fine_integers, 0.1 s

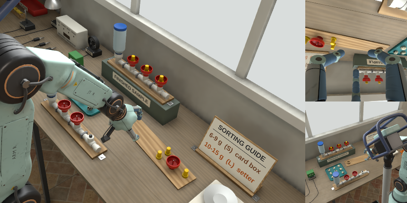R 410 99 139, 53 15 -83, 17 95 27, 66, tips 0 -41 147, 36 21 147, -36 20 147. Base. Camera -85 -510 927, 53 56 -64, 79 -60 12
41036,9858,13902,3241,25669,2999,6579,0,-4071,14678,3550,2064,14660,-3554,2026,14692,0,0,0

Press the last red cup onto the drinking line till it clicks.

44444,4462,13393,3838,25487,2027,6555,0,-4078,14683,3555,2076,14654,-3495,2007,14715,-18,-5,0
